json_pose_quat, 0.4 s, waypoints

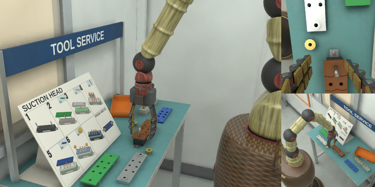R 496 32 70, -1 1 -100, 99 11 -1, 70. Base. Camera 45 985 605, 41 -85 -34, -90 -44 3
{"arm": {"position": [0.496, 0.032, 0.070], "rotation": [0.007, -0.666, -0.746, -0.001], "gripper": 0.070}, "base": [0.000, 0.000, 0.000]}

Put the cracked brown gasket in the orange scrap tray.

{"arm": {"position": [0.520, -0.062, 0.065], "rotation": [0.003, -0.666, -0.746, 0.003]}, "base": [0.001, -0.001, 0.000]}
